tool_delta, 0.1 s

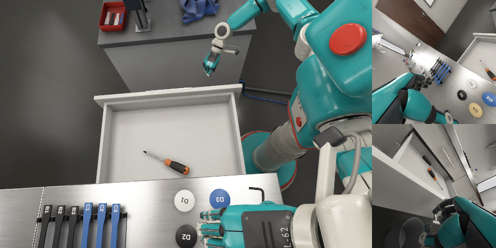R 49 721 497, -9 98 -16, -52 -18 -83, 11, tips 11 16 72, 11 45 73, 4 29 49, -7 27 43, -14 26 39. L 40 260 -13, 0 100 0, 100 0 5, 63, tips 10 8 81, 14 -69 82, 3 -70 83, -8 -70 80, -19 -69 68. Camera 816, -7 93 36, 100 8 0

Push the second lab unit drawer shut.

R501495531501499500500t500499500i500500499m500500499r500500500l501500499 L500500500500500500500
